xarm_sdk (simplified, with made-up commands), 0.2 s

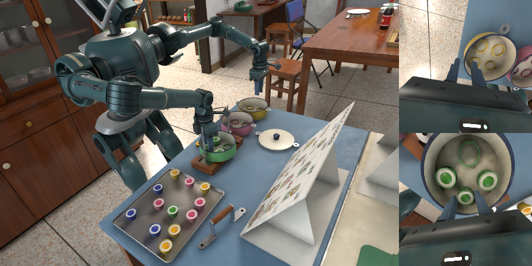R 394 19 54, 0 0 -100, 89 -46 0, 41. L 389 466 88, 0 -1 -100, 1 -100 1, 27. Base. Camera 899 -582 667, -55 61 -57, 79 61 -11
right.set_servo_cartesian([394.4, 19.1, 54.4, 180.0, 0.2, 62.9])
right.set_gripper_position(314)
left.set_servo_cartesian([388.8, 465.6, 88.4, 179.3, -0.1, 0.6])
left.set_gripper_position(206)
base.move(0.0, 0.0, 0.0)

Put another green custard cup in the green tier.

right.set_servo_cartesian([394.9, 19.1, 55.1, 179.9, 0.2, 62.9])
right.set_gripper_position(390)
base.move(0.1, 0.0, 0.0)
